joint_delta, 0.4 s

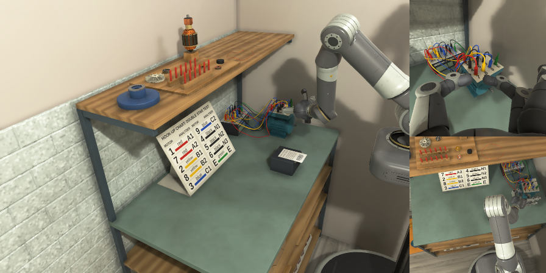R joints -12 42 -32 138 41 -69 126, 572 -287 207, 70 -64 -32, -67 -75 2, 20, tips 0 -23 158, 30 124 157, 0 20 160, -30 122 159. Torso joints 849. Base. Camera 160 1200 910, 47 -73 -49, -86 -51 -6

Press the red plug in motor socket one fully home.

R556594525502517312632501t500499500i500500500m500500500r500503497 B500500500
